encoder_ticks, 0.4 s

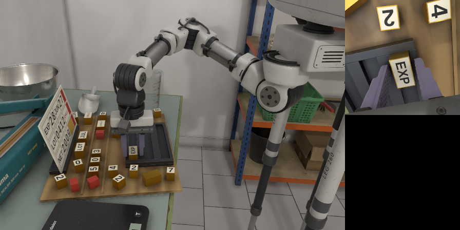R joints 55 108 -91 117 106 -81 150, 670 36 44, 0 0 -100, 100 0 0, 35. Torso joints 566. Base. Camera 669 707 521, -14 -87 -47, -99 14 3
2673,3278,1016,3378,3254,1125,3760,35,566,0,0,2048

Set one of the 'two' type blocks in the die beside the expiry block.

2625,3287,1044,3339,3280,1092,3643,38,565,0,0,2048
